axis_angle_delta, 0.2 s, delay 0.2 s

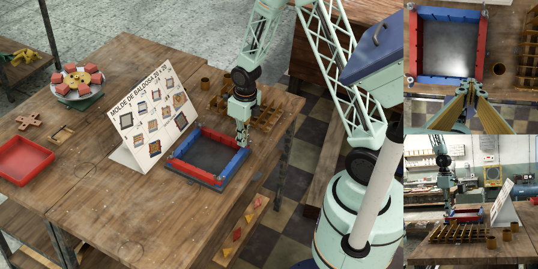R 536 -80 90, -1 -1 -100, -5 -100 1, 0. Base. Camera -54 1171 1403, 39 -62 -68, -85 -53 0

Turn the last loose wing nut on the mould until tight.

position: -0.5 -1.8 1.5; rotation: 0.03 -0.04 1.00 12.7; gripper: 4.4
base: 0.0 0.0 0.0
